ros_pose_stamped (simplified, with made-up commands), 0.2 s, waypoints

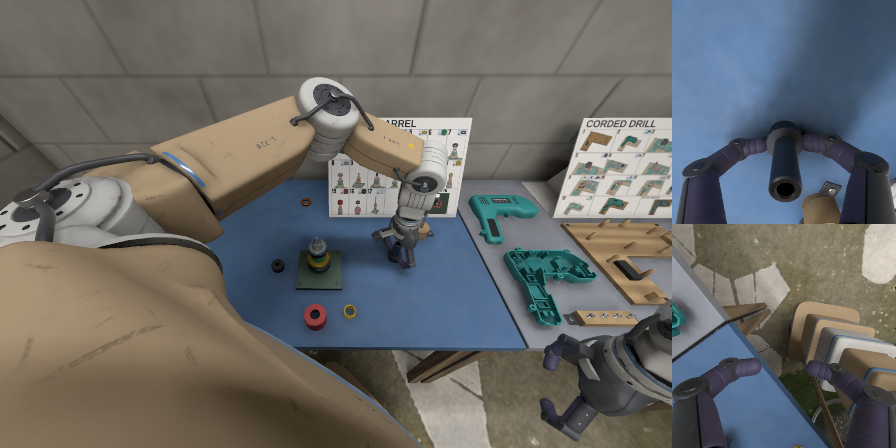R 342 -159 99, 0 0 -100, -99 -12 0, 46, tips 0 -32 130, 0 31 131. L 456 175 6, 0 0 -100, 42 91 0, 31, tips 0 25 129, 0 -23 130. Base. Head 43 48. Camera 79 53 542, 49 46 -74, 68 -74 0
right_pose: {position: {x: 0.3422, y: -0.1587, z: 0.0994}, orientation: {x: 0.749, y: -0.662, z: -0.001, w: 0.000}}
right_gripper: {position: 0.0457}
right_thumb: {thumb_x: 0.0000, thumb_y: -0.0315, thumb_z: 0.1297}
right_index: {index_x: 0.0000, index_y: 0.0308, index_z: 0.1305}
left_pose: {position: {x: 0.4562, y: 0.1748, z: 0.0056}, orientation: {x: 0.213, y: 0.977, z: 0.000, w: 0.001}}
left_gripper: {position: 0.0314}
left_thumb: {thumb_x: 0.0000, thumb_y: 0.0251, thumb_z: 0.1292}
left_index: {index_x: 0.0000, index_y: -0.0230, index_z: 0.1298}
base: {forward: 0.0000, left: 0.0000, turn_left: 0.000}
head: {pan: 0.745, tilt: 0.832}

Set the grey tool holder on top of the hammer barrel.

right_pose: {position: {x: 0.3424, y: -0.1586, z: 0.0994}, orientation: {x: 0.749, y: -0.662, z: -0.001, w: 0.000}}
right_gripper: {position: 0.0456}
right_thumb: {thumb_x: 0.0000, thumb_y: -0.0314, thumb_z: 0.1298}
right_index: {index_x: 0.0000, index_y: 0.0309, index_z: 0.1304}
left_pose: {position: {x: 0.4464, y: 0.1904, z: 0.0313}, orientation: {x: 0.146, y: 0.989, z: 0.000, w: 0.000}}
left_gripper: {position: 0.0168}
left_thumb: {thumb_x: 0.0000, thumb_y: 0.0159, thumb_z: 0.1257}
left_index: {index_x: 0.0000, index_y: -0.0073, index_z: 0.1229}
head: {pan: 0.742, tilt: 0.833}
